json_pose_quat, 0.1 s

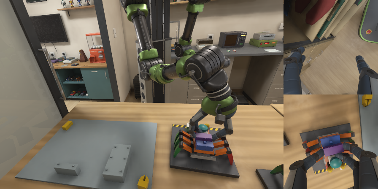R 625 -248 961, -5 -16 -99, -70 -70 15, 32, tips 0 -22 143, 12 37 147, -12 17 144. L 331 220 799, 42 0 -91, -91 0 -42, 126, tips 0 75 145, 12 -74 147, -12 -74 147. Base. Camera 841 -559 1312, -80 35 -48, 44 89 -8
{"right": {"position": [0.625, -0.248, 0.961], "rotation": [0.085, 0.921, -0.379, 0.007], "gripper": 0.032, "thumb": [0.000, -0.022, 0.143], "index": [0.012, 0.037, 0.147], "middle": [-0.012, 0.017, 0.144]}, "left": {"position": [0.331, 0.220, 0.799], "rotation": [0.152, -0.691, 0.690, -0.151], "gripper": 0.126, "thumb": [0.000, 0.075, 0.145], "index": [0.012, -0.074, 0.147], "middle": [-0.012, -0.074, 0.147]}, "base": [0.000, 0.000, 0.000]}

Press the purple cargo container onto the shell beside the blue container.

{"right": {"position": [0.624, -0.245, 0.966], "rotation": [0.085, 0.920, -0.382, 0.005], "gripper": 0.018, "thumb": [0.000, 0.007, 0.129], "index": [0.012, 0.000, 0.136], "middle": [-0.012, 0.000, 0.136]}, "left": {"position": [0.330, 0.220, 0.798], "rotation": [0.151, -0.691, 0.690, -0.152]}}
